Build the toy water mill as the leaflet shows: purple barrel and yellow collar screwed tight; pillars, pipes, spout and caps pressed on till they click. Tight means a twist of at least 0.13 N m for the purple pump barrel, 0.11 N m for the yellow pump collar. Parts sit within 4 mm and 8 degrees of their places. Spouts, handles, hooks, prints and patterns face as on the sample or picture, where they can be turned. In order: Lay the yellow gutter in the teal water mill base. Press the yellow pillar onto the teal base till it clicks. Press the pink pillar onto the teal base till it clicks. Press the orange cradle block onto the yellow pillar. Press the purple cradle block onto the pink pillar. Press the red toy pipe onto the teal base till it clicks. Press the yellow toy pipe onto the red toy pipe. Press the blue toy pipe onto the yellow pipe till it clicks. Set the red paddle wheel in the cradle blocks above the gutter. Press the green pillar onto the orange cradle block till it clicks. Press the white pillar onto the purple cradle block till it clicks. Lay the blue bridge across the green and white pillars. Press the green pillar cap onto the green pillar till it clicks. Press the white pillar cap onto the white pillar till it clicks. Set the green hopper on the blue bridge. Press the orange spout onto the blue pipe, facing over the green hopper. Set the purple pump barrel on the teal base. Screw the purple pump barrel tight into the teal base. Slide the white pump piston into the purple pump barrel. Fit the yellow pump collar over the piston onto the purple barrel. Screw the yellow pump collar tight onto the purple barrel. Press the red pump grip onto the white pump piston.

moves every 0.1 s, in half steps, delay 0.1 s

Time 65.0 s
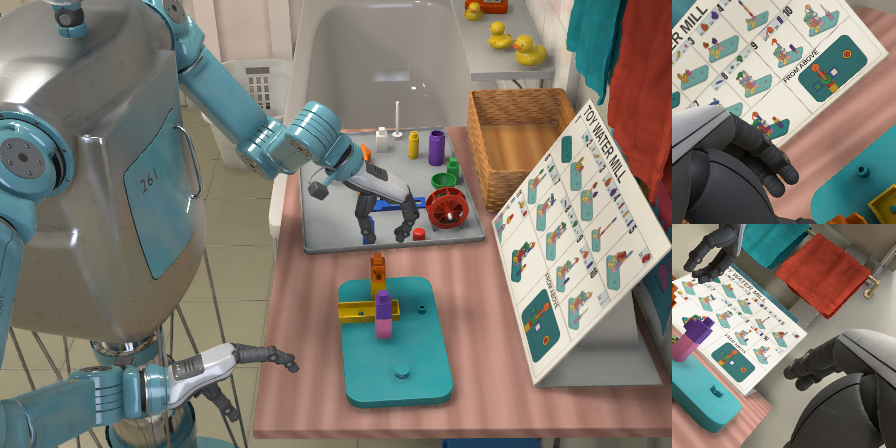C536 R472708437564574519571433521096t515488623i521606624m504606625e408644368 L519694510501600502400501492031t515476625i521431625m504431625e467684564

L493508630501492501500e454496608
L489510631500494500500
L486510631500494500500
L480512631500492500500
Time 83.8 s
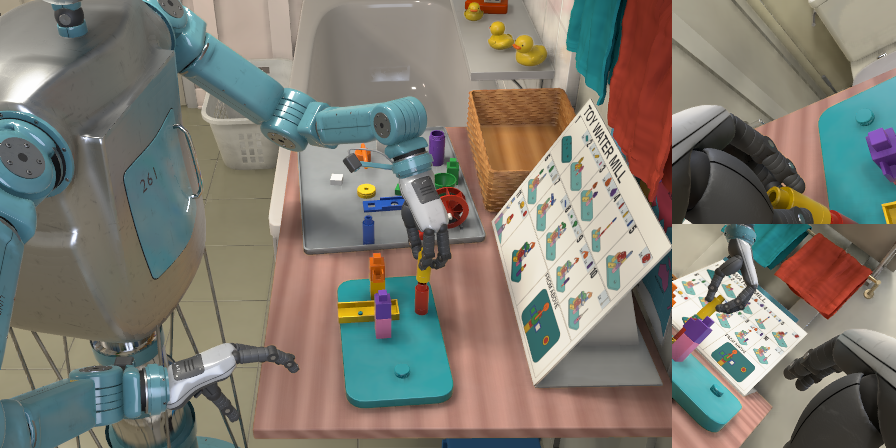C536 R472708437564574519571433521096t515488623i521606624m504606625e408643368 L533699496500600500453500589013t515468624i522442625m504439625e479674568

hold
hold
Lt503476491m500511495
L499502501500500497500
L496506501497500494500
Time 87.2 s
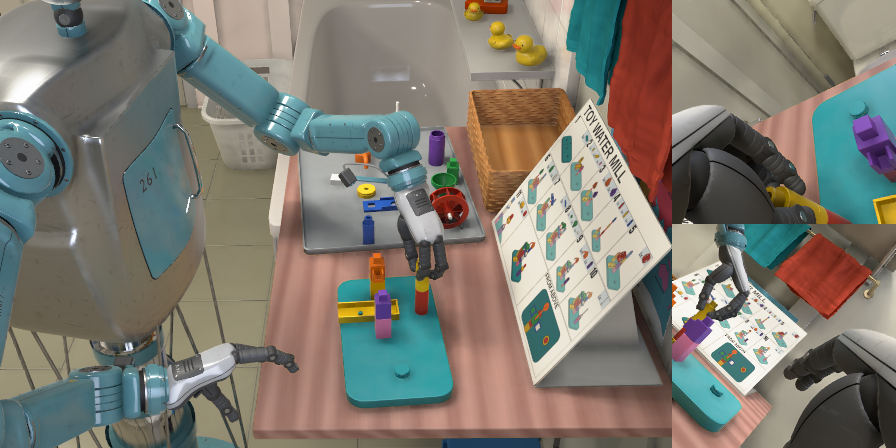C536 R472708437564574519571433521096t515488623i521606624m504606625e408643368 L533704496503600499453502588011t517468624i522444625m504439625e476677569

Lt500501500i500499500m500499500
L501502504t500501500m500499500
Lt500501500i500498500m500498500
L500496503t500502500i500498500m500498500
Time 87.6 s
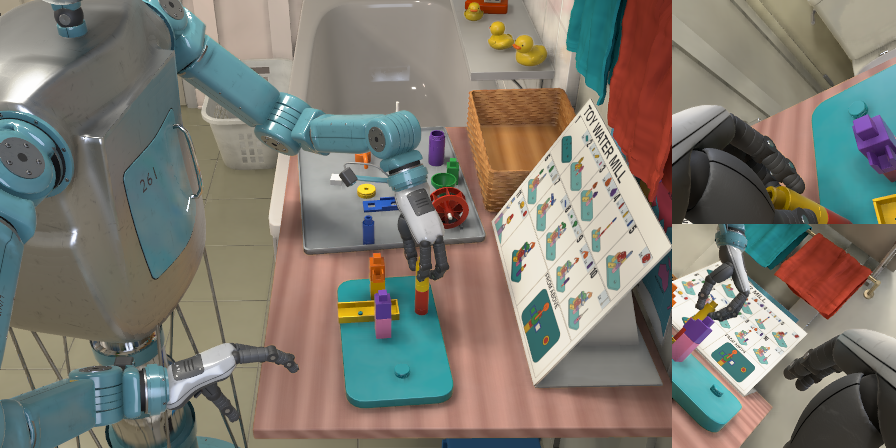C536 R472708437564574519571433521096t515488623i521606624m504606625e408643368 L533704496502600499453502588016t518470624i522441625m504437625e476677569

L501480501t499505500i500493500m500494500
L500460506i500490500m500493500
L492438524t498503500i499490500m500495500
L480434550i499496500m500499500
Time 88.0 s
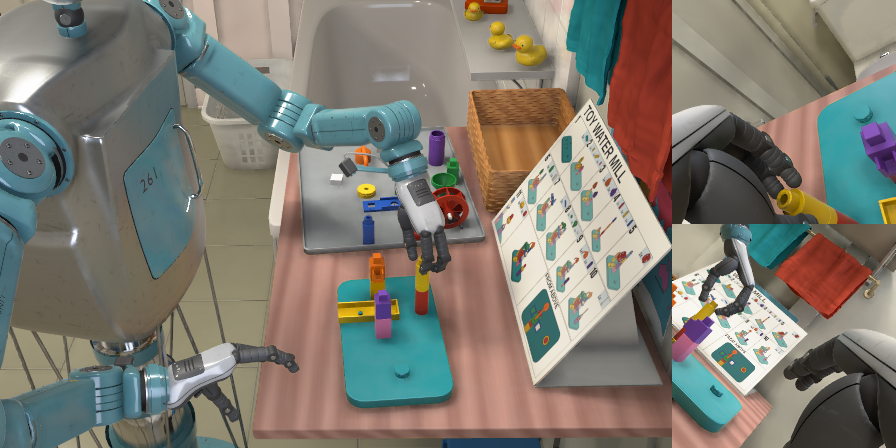C536 R472708437564574519571433521096t515488623i521606624m504606625e408643368 L533699497502600499453502588027t517474624i522433625m504431625e477675570

L470464581
L462502601500500503500
L457528611
L457538608e428508591
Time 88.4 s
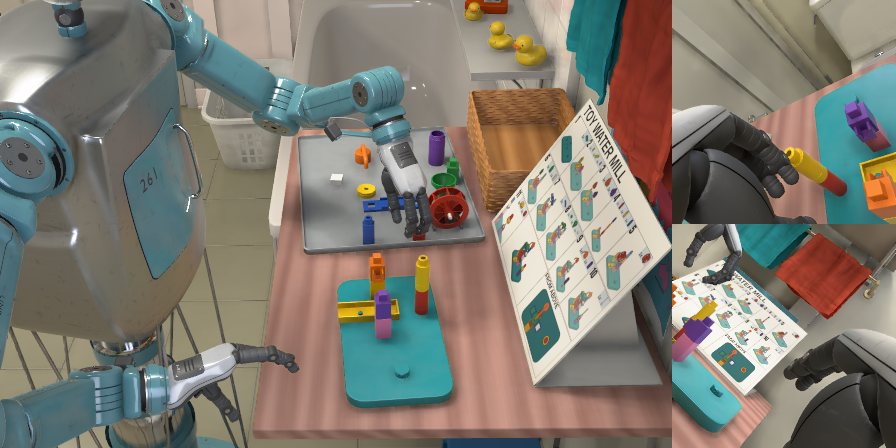C536 R472708437564574519571433521096t515488623i521606624m504606625e408643368 L526693515502600499453502588029t516475624i521431625m504431625e474675583

L459544604501500501500e424502587
L460546603503500503500e425492581
L467542592
L472536576
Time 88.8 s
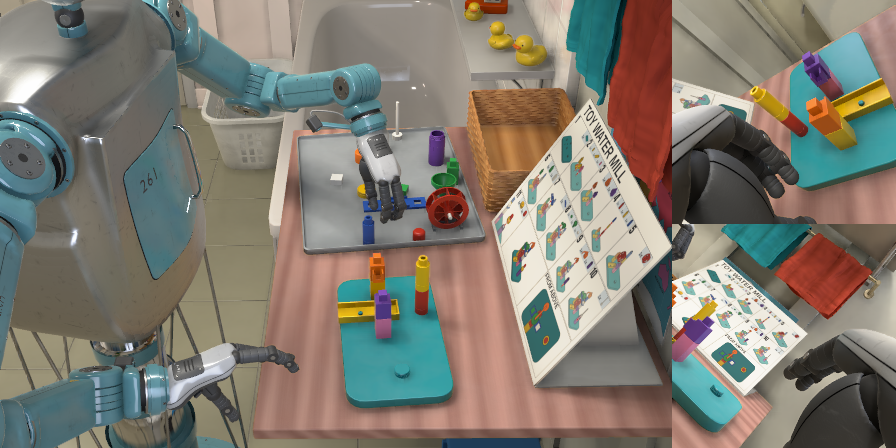C536 R472708437564574519571433521096t515488623i521606624m504606625e408643368 L516703539501600500453501588029t516475624i521431625m504431625e454674605

L478530557
L485522537
L493512519
hold
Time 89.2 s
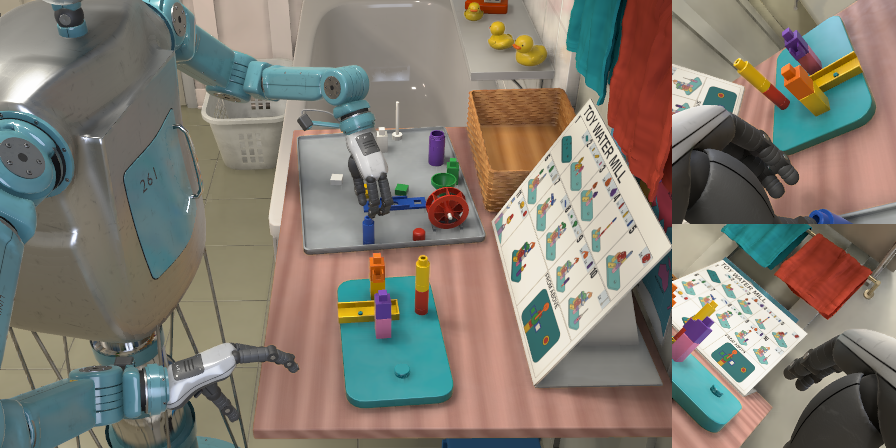C536 R472708437564574519571433521096t515488623i521606624m504606625e408643368 L513708547501600500453500588029t516475624i521431625m504431625e447672611

hold
hold
L499518501
L499534501
L499544501
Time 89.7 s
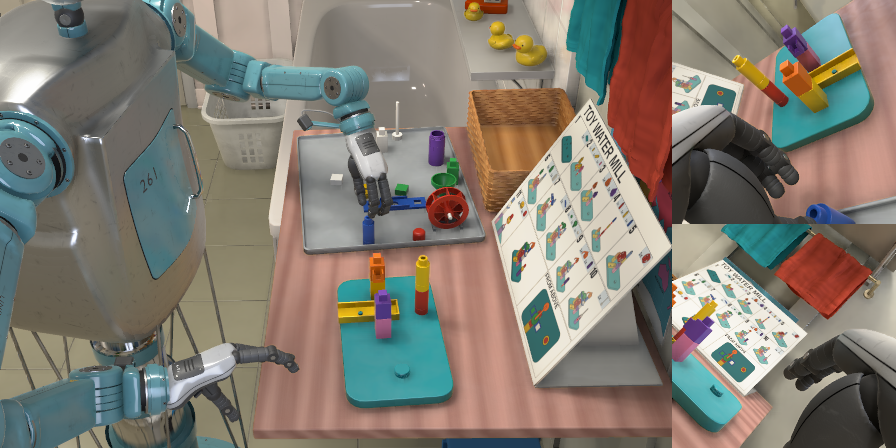C536 R472708437564574519571433521096t515488623i521606624m504606625e408643368 L513709548501600500453500588029t516475624i521431625m504431625e447671611

L500542500
L500538500
L499528499
L500516500
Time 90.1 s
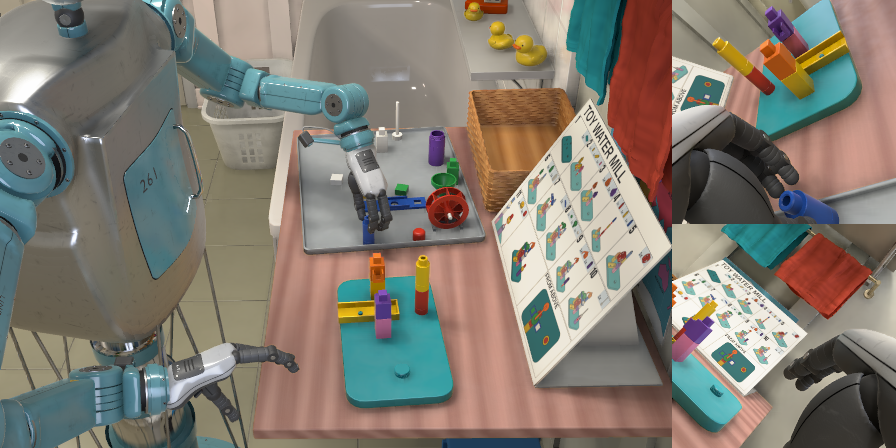C536 R472708437564574519571433521096t515488623i521606624m504606625e408644368 L513719548500600500453500588029t516475624i521431625m504431625e444674610

hold
hold
hold
Lt500495500i500503500m500504500
hold
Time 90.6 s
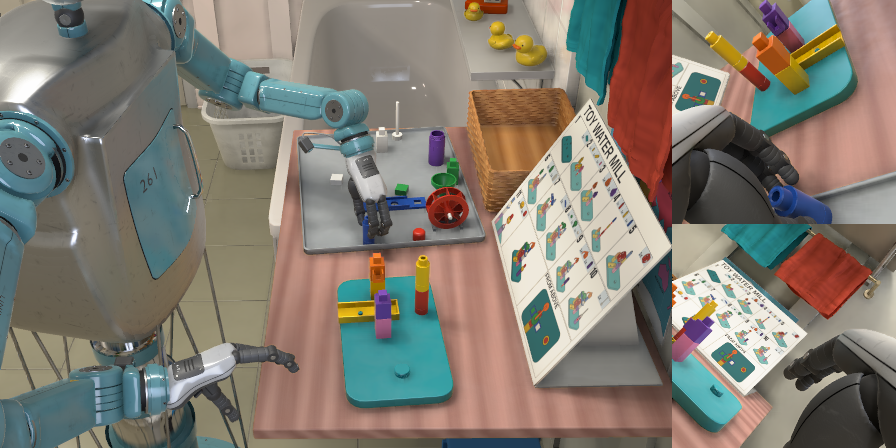C536 R472708437564574519571433521096t515488623i521606624m504606625e408644368 L513720548501600500453500588027t516474624i521432625m504432625e444674609

Li500503500
Lt500496500i500503500m500504500
Li500503500
Lt499497500i500503500m500504500
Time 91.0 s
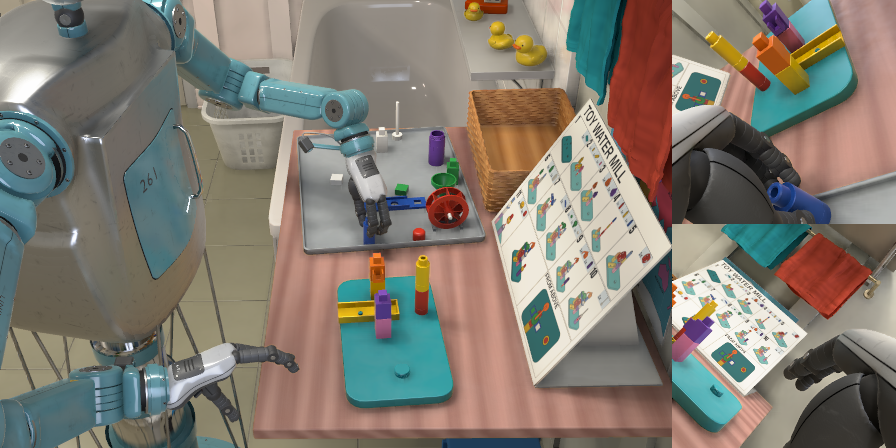C536 R472708437564574518571433521096t515488623i521606624m504606625e408644368 L513720548501600500453500588019t516469624i521435625m504437625e444674610

Lt499502500i500504500m500499500
Lt500495499i500502500m501501500
Lt502484495i499507498m501504499
Lt503475491i499512495m501507497
